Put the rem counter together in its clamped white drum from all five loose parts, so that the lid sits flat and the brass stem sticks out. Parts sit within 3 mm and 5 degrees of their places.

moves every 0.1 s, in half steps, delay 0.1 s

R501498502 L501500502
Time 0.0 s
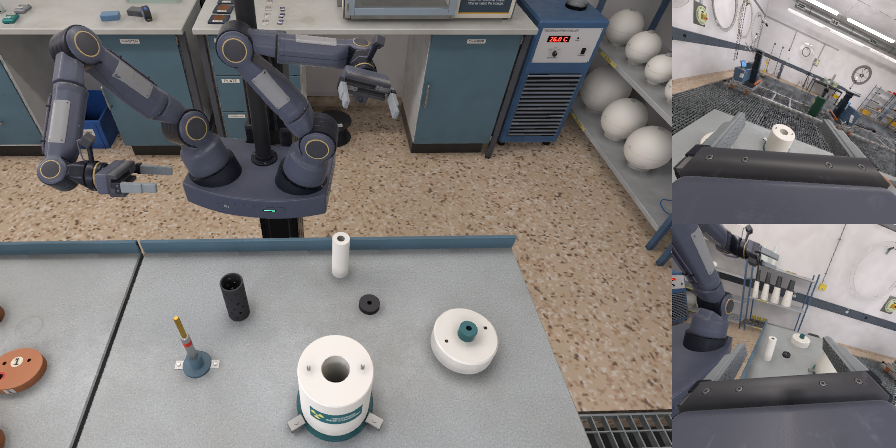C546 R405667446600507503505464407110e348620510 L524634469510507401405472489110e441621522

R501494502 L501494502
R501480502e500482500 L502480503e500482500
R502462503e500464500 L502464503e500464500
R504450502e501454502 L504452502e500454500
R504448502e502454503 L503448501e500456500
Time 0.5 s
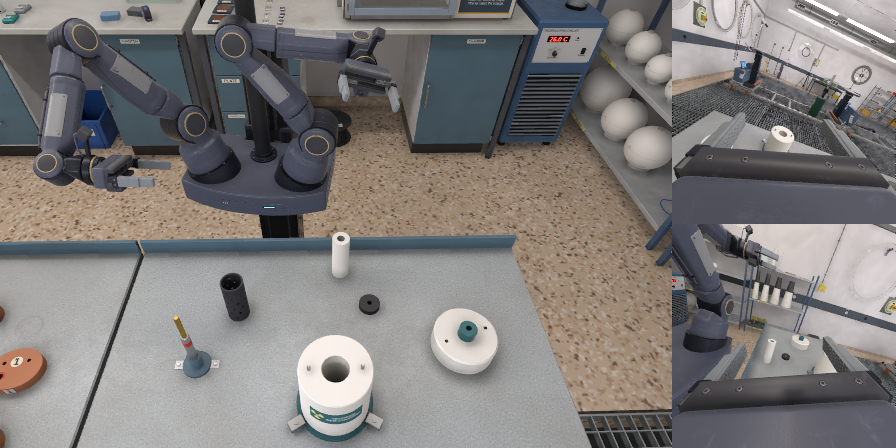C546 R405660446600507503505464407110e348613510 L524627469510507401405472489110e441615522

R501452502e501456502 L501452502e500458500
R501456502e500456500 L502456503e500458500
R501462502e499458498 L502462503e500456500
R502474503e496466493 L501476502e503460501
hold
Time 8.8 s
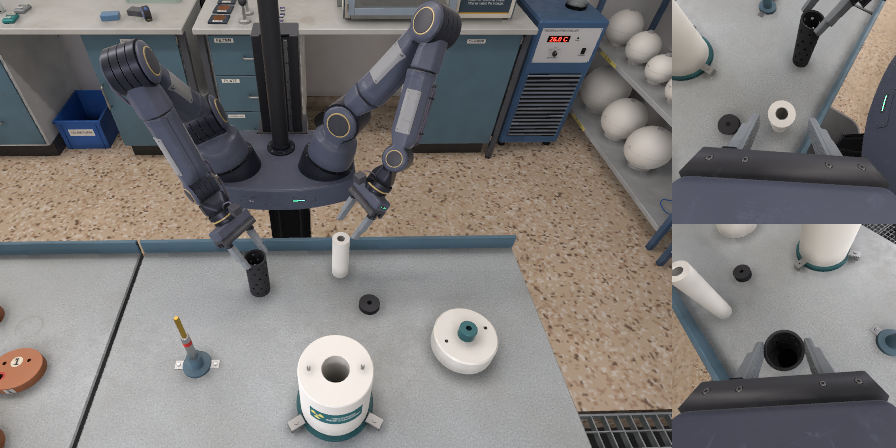C546 R453726434554577465445500417056e400606462 L512716454447580471451499587069e561603509

R500498500498500501490
R502490499
R505476492
R515454479500502500500
R526432459500504500500
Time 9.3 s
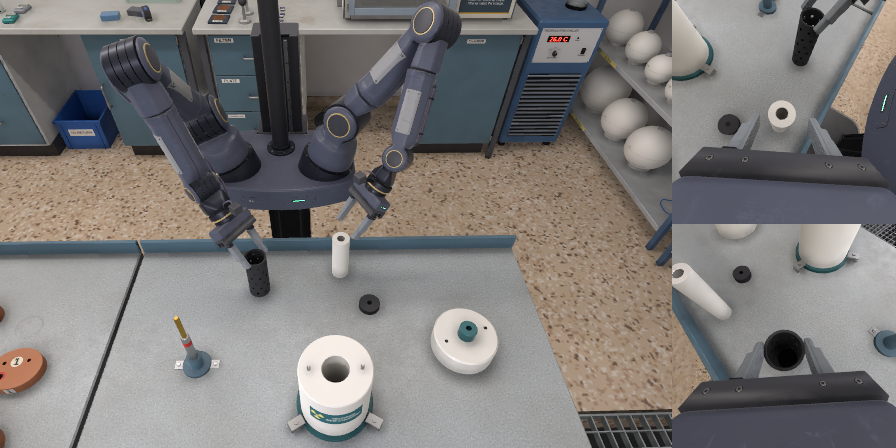C546 R454723433553577464445500417056e399603466 L512716454447580471451499587069e561603509

R537420443499506498500
R543422434499506498500
R550422425499508498500
R550426423499508498500
R552428422499508498500
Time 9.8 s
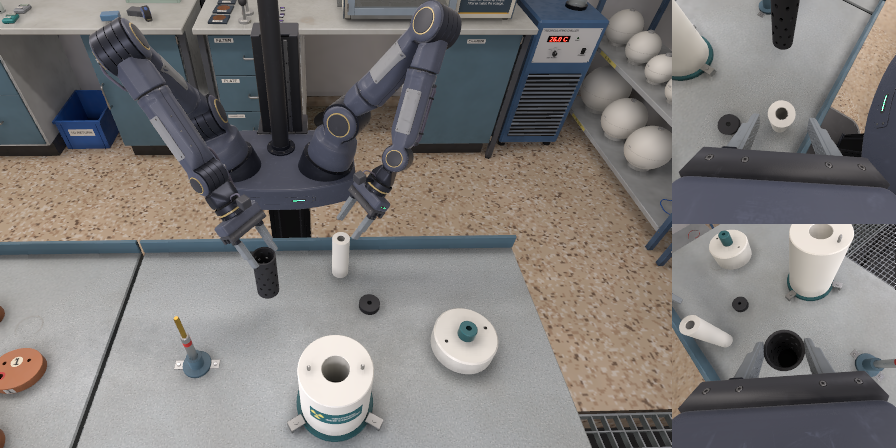C546 R465704416551577462440500420056e393601471 L512716454447580471451499587069e561603509

R552432422499508498500
R552436422499508498500
R552440419499508498500
R555442415499508498500
R557444416499508498500
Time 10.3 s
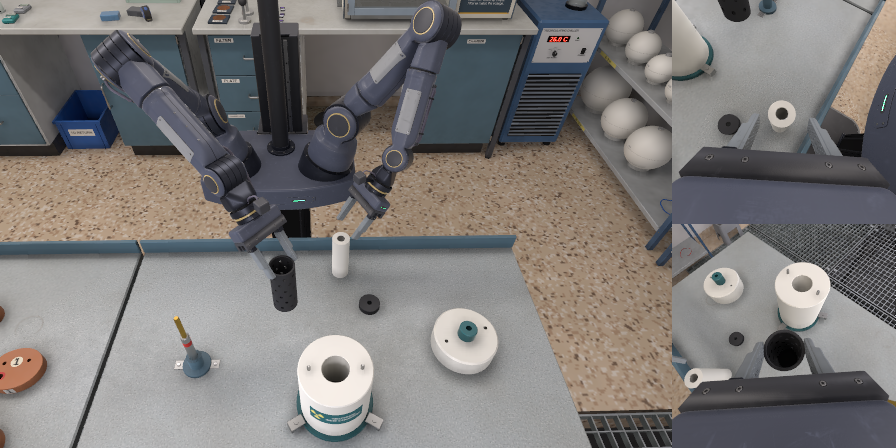C546 R480687395548577458434500425056e398607462 L512716454447580471451499587069e560602509

R556450414499508498500e557530456
R559452410499508498500
R560462409499506498500e564554445
R559472407497508499500e571570440
R558492408497508499500e581578445
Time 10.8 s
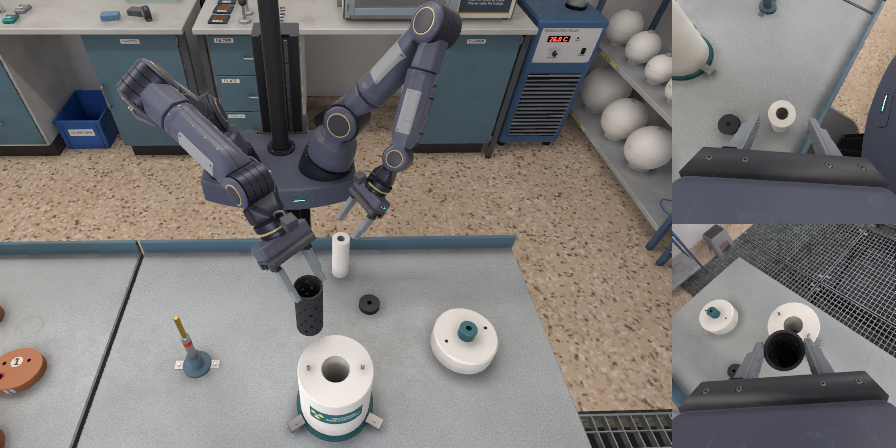C546 R496676371546577456430501429056e415619449 L512716454447580471451499587069e560602509

R552512414499506498500e590584454
R538524437499504498500e572572468
R521526465497504499500
R507514486
R500504496
